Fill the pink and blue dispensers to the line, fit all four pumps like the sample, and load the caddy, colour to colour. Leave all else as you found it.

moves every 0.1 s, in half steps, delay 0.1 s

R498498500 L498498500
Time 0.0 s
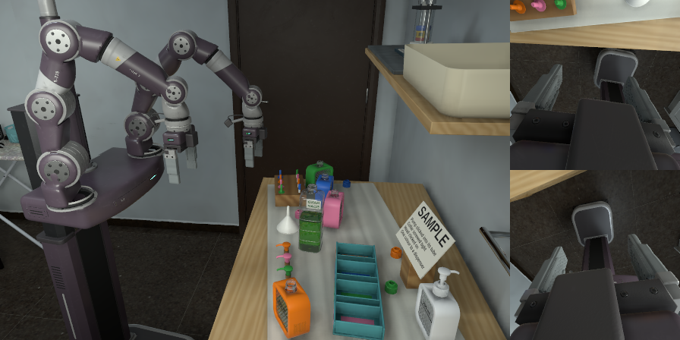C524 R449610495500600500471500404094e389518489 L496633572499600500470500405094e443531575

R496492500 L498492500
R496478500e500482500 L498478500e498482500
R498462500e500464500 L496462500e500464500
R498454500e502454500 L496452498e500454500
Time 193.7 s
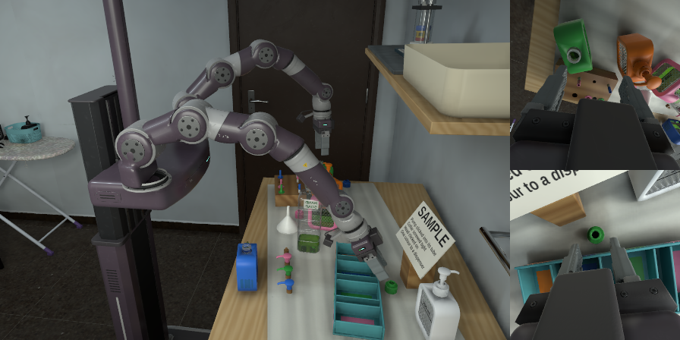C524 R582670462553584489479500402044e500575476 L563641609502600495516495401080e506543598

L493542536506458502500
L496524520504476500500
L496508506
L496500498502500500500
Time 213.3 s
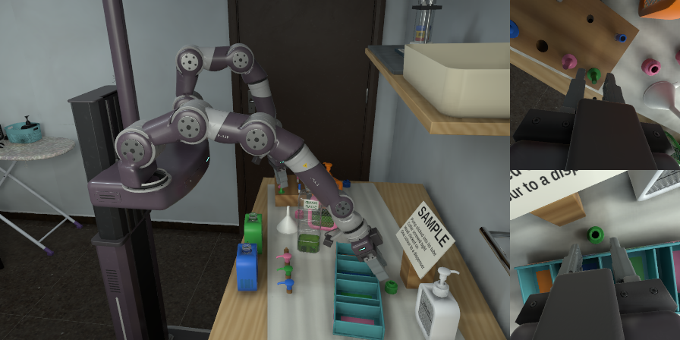C524 R582670462553584488479500402044e500575476 L522666589516599505531500405030e486544584

L498512500
L498506500
L498502500
hold
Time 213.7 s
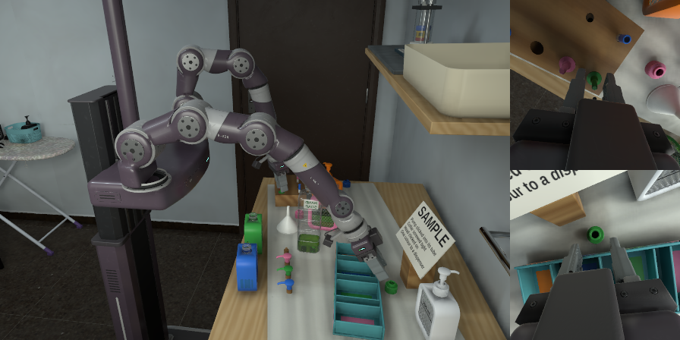C524 R582670462553584489479500402044e500575476 L522670589517598505531500405030e487548584

hold
L498498500500500500470
hold
hold
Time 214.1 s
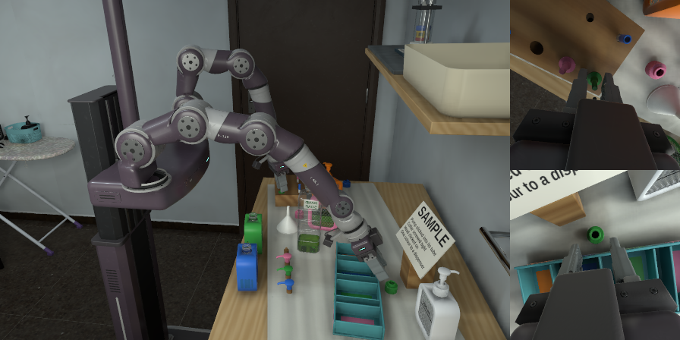C524 R582670462553584489479500402044e500575476 L522670589517598505531500405009e487548584

hold
hold
hold
hold
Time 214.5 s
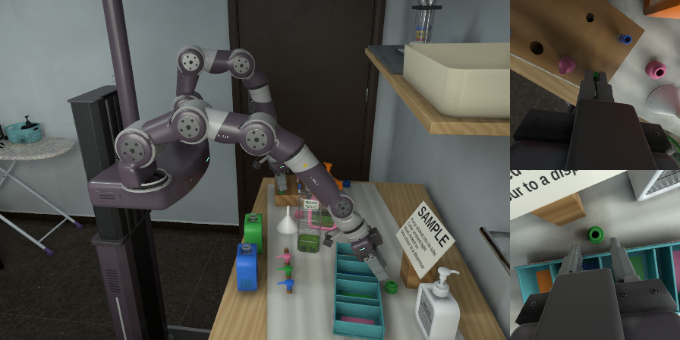C524 R582670462553584489479500402044e500575476 L522670589517598505531500405007e487548584

hold
hold
L496500500
hold
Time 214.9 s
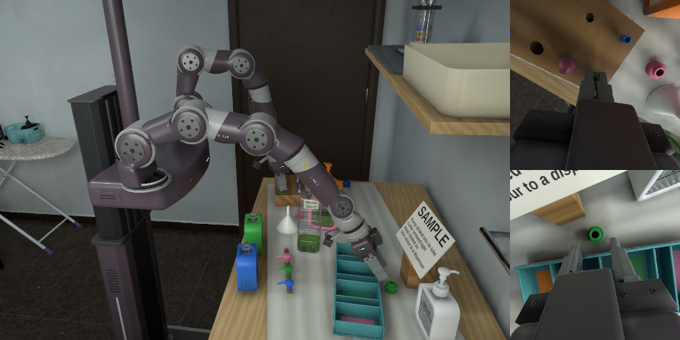C524 R582670462553584489479500402044e500575476 L522670589517598505531500405007e487548584

hold
hold
hold
hold
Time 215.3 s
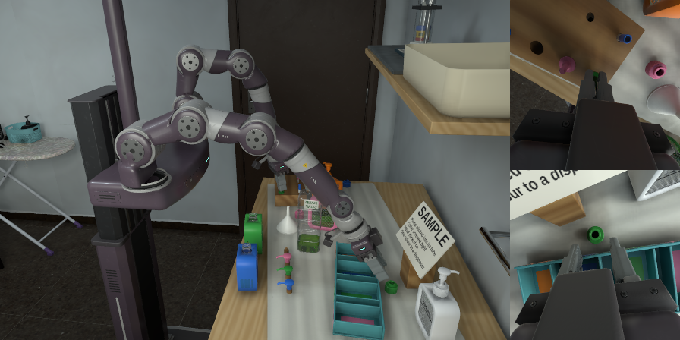C524 R582670462553584489479500402044e500575476 L522670589517598505531500405007e486548584

hold
L498472500
L498442498
L496418498
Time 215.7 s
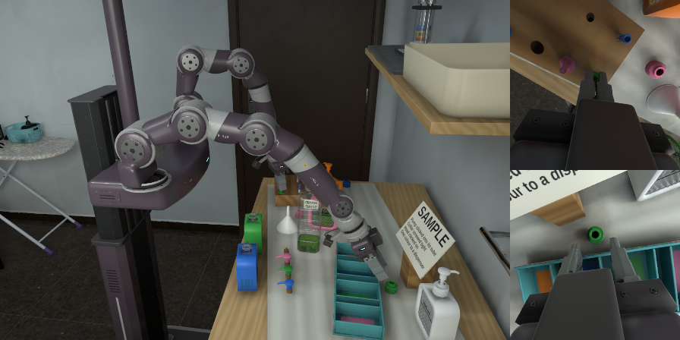C524 R582670462553584488479500402044e500575476 L522668589517598505531500405007e486546584

L498408502
L506406516
L515414532
L529436557
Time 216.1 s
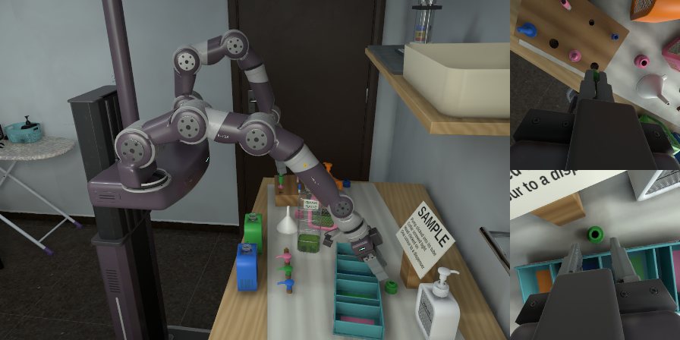C524 R582670462553584489479500402044e500575476 L523650590517598505531500405007e482531584

L540460577
L544474589
L544476591
L542480589
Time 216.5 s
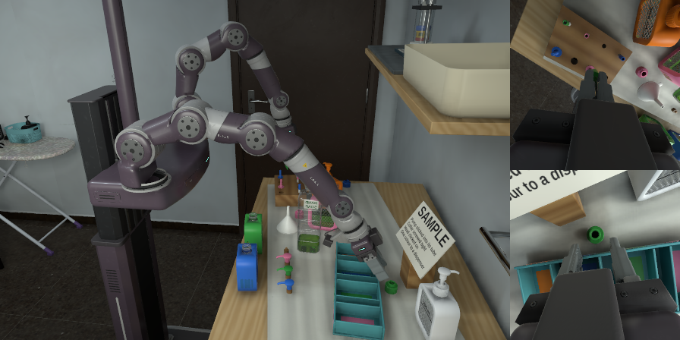C524 R582670462553584489479500402044e500575476 L531641604516599504531499405007e482527591

L540488581
L531512565
L521534544
L511546524
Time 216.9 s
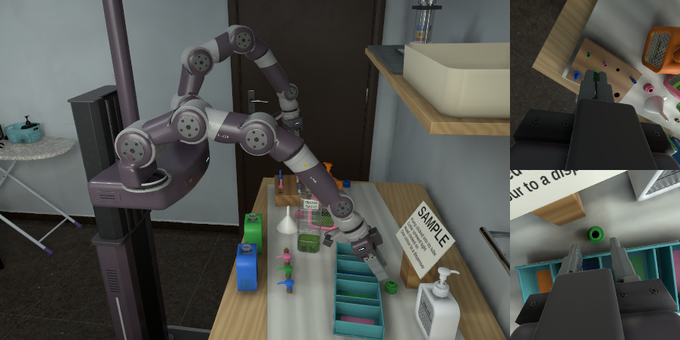C524 R582670462553584488479500402044e500575476 L539640620516599504531499405007e486531600

L504546510
L500530502
hold
hold
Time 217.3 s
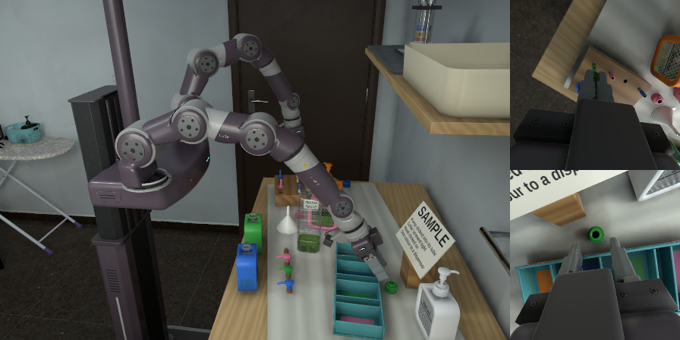C524 R582670462553584488479500402044e500575476 L541649624516599505531500405007e491537603

hold
hold
hold
hold
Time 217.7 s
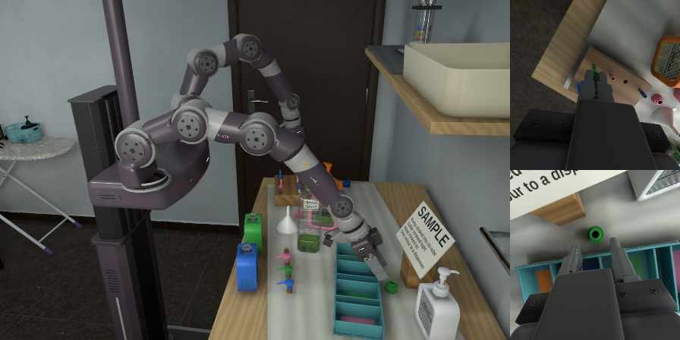C524 R582670462553584488479500402044e500575476 L541649623517598505531500405007e491537603

hold
hold
L498502498
L498508498
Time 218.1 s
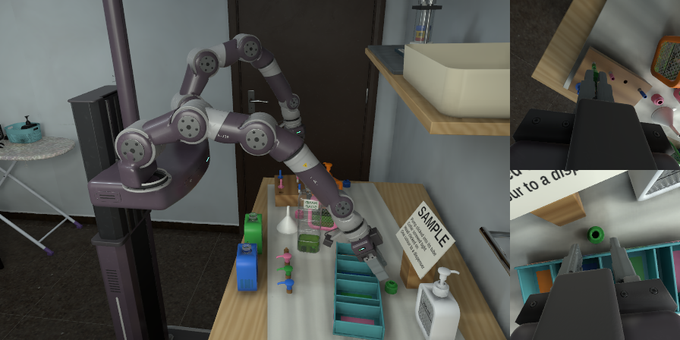C524 R582670462553584488479500402044e500575476 L541649623517598505531500405007e491537603

L500510498
L500508498
L500508498
L498508500
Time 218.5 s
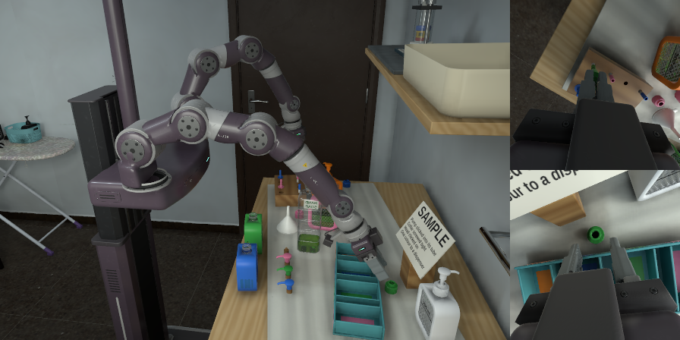C524 R582670462553584488479500402044e500575476 L541651623516598505531500405007e492539603

hold
hold
hold
L498498498
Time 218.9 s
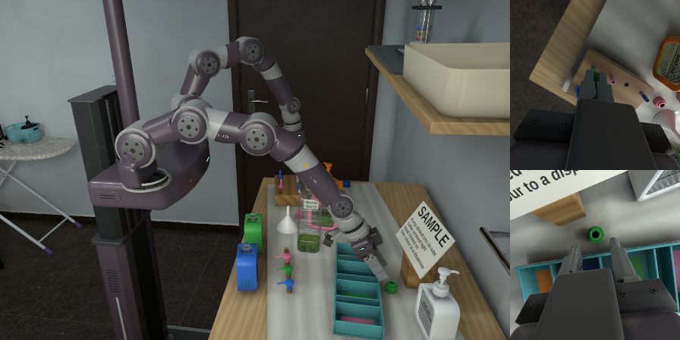C524 R582670462553584488479500402044e500575476 L541652623517598505531500405007e492540603

hold
L498506498
L496514500
L496520500
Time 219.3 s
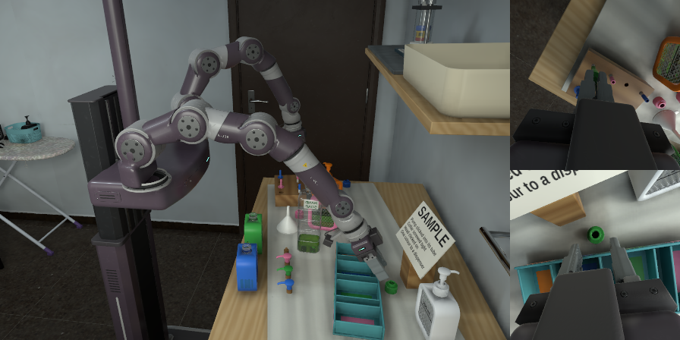C524 R582670462553584488479500402044e500575476 L541653623517598505531500405007e493540604

L496528498
L496530498
hold
hold
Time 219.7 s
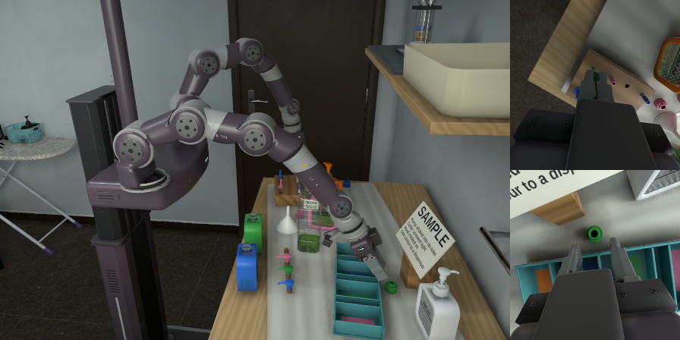C524 R582670461553584489479500402044e500575476 L541653623517598506531500405007e493541604

hold
hold
hold
hold
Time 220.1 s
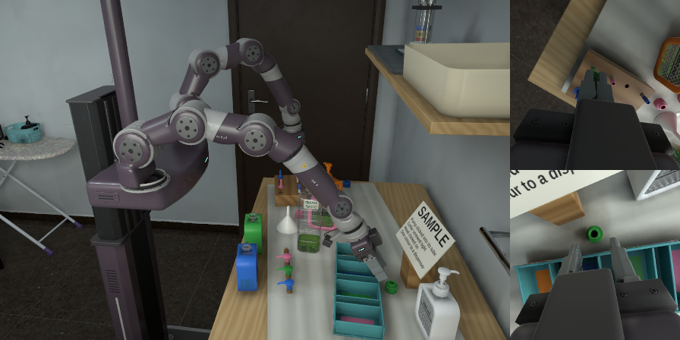C524 R582670461553584489479500402044e500575476 L542653623517598506531500405007e494541604

hold
hold
hold
hold
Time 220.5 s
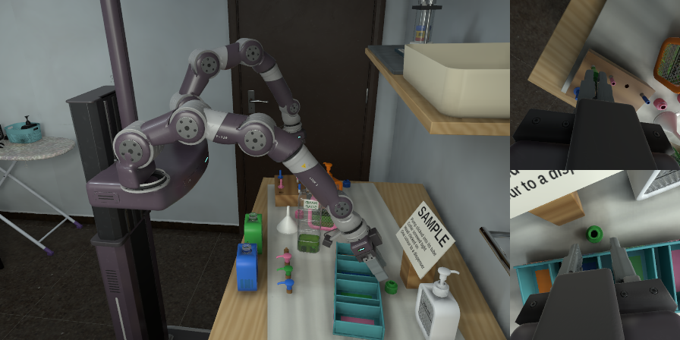C524 R582670461553584489479500402044e500575476 L542653623517598506531500405007e494541604

L496514500
L494496500
L496468500
L496438500
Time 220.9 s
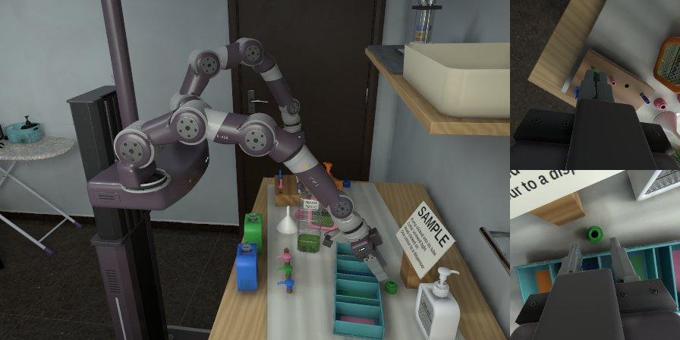C524 R582671462553584489479500402044e500575476 L541653623517598506531500405007e493541604

L494410498
L492398494500504500500
L490394484504514502500
L485404470506526504500
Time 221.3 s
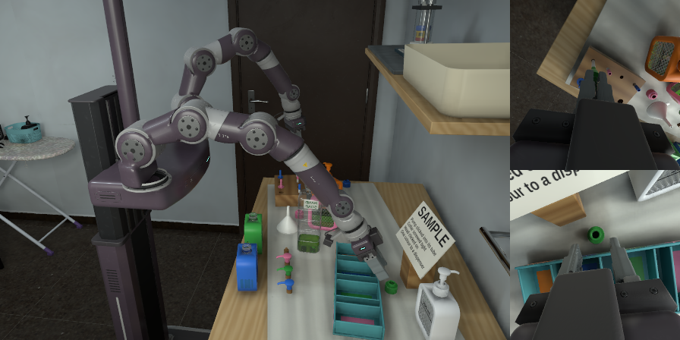C524 R582670462553584488479500402044e500575476 L541637623517598505530500405007e486530601

L475422443506540504500
L464444419506548504500
L456462403506554502500
L454474397504556504500
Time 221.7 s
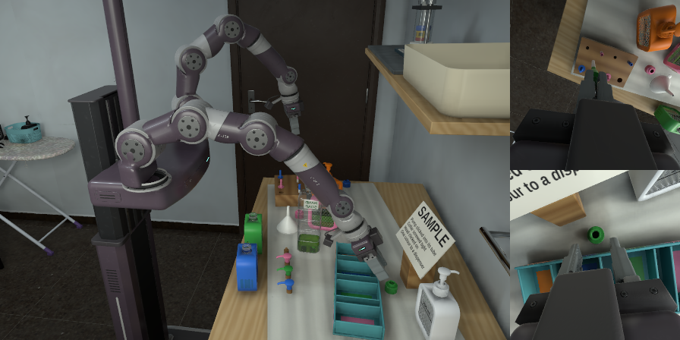C524 R582670462553584488479500402044e500575476 L537621613517598506505505400007e475520592

L454482395504558504500
L454486395502558506500
L452490397502558506500
L452492395502556506500
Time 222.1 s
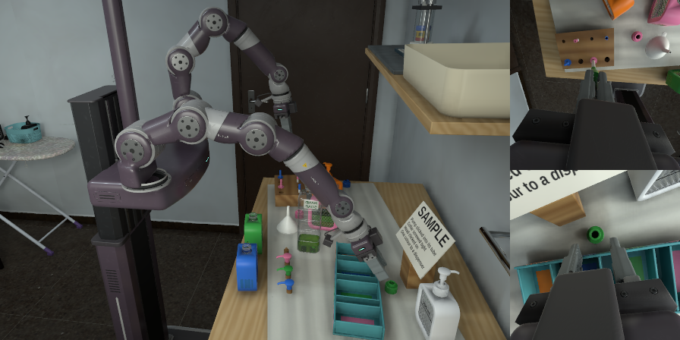C524 R582670462553584488479500402044e500575476 L527617592516599503465509407007e465514583

L452494395502554506500
L452494395502554508500
L450494395502550508500
L452492397500548506500
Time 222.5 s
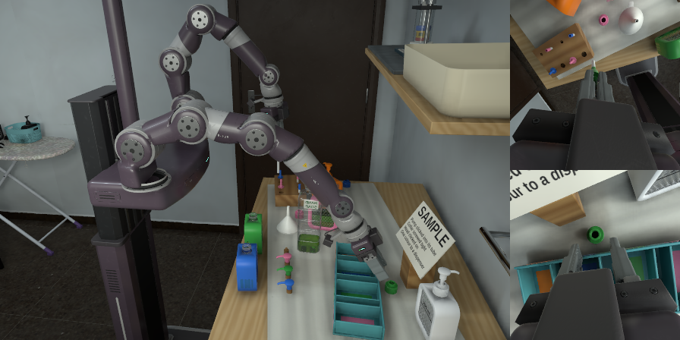C524 R582670462553584488479500402044e500575476 L518615571513599501432509427007e458512577

L452492397496544506500
L452490395494542506500
L450488393492540506500
L452486395490538504500
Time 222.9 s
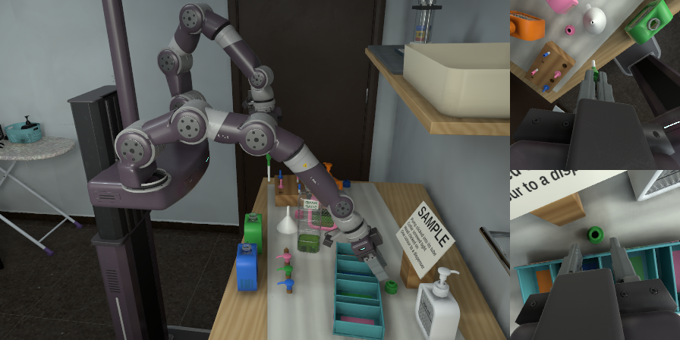C524 R582670462553584488479500402044e500575476 L508614550509600497412506452007e454511573

L454488397488534504500
L454494401488530504500
L458508413488526502500
L466522427488522502500
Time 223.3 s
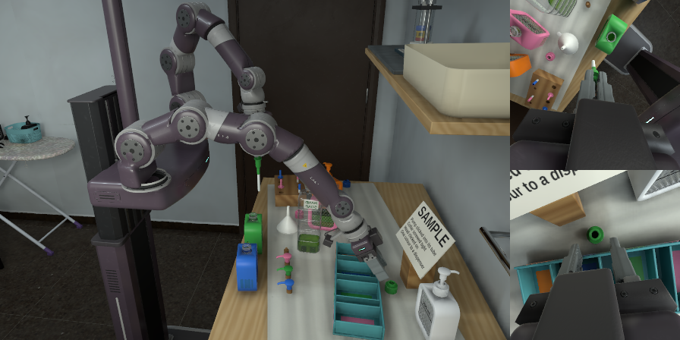C524 R582670462553584488479500402044e500575476 L499612529505599490403502474007e453511569

L479538456492516502500
L490546480494510500500
L496532494
hold
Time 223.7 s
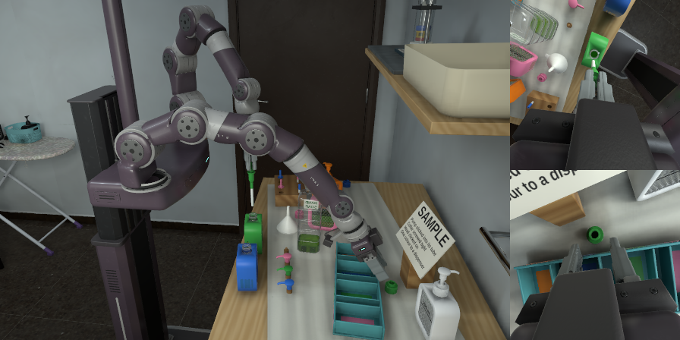C524 R582670462553584489479500402044e500575476 L494619518503599484401500486007e457514564

hold
hold
hold
L498500500
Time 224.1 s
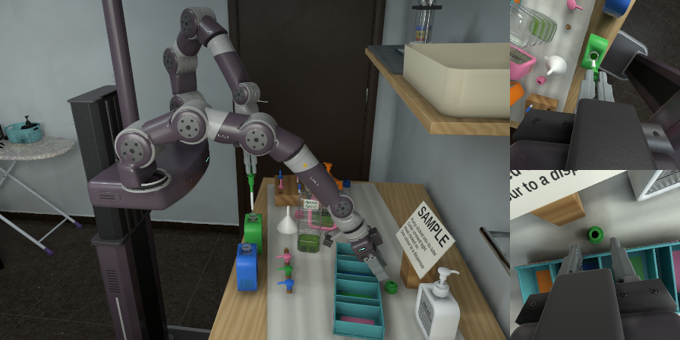C524 R582670462553584489479500402044e500575476 L494620518503599483401501487007e457514563

hold
hold
L498504498
L500510492
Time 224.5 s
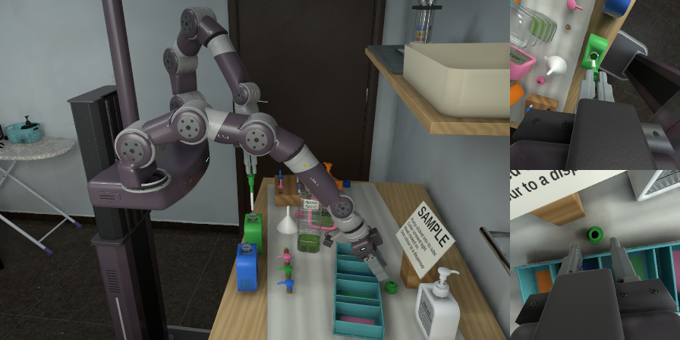C524 R582670462553584489479500402044e500575476 L494621518503599483401501487007e457514563

L502526492
L500546496
L500562500
L500574502498500500500
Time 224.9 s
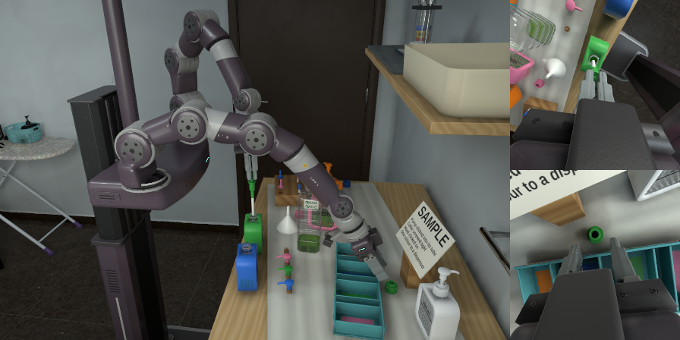C524 R582670462553584489479500402044e500575476 L494626517503599484401500487007e460517559

L498576502
L498572502
L498562502
L498552502
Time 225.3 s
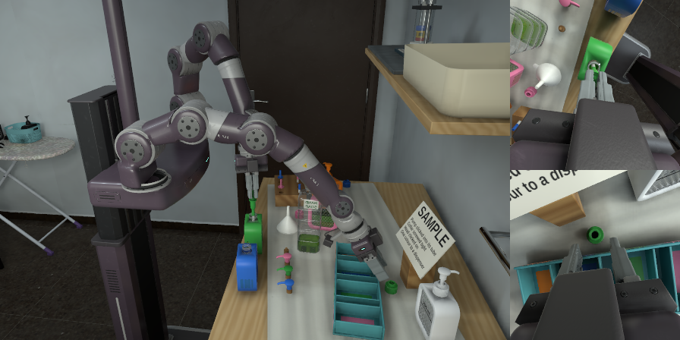C524 R582670462553584489479500402044e500575476 L494642517502599483401500487007e468525553

L498540502
R498498502 L498528502
L498518502
L498510500
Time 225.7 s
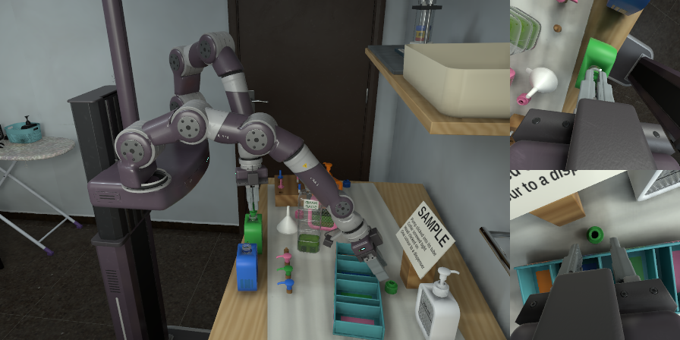C524 R582670462553584489479500402044e500575476 L494651517502599483401500487007e471532549

hold
hold
hold
hold
